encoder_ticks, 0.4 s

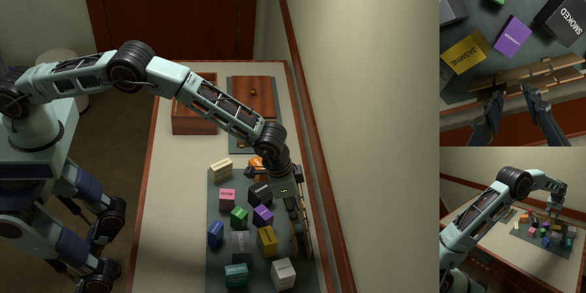R joints 16 61 -1 57 8 44 -21, 745 -188 111, 31 0 -95, 1 100 0, 36. Torso joints 369. Base. Camera 528 -906 1077, 1 71 -71, 100 -1 1
2232,2747,2039,2701,2138,2548,1814,36,369,0,0,2048

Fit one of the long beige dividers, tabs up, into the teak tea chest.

2230,2778,2041,2699,2139,2520,1814,36,369,0,0,2048
